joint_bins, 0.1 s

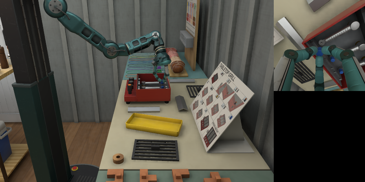R joints -29 41 66 -42 -95 -107, 580 186 144, 5 -1 -100, -61 79 -4, 13, tips 0 -14 152, 12 7 152, -14 8 152. Torso joints 792. Base. Camera 718 -1116 627, -20 90 -39, 98 21 -3

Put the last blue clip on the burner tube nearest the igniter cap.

127 129 115 129 138 135 0 128 128 128 128 128 128 128 128 128 128 128 128 128
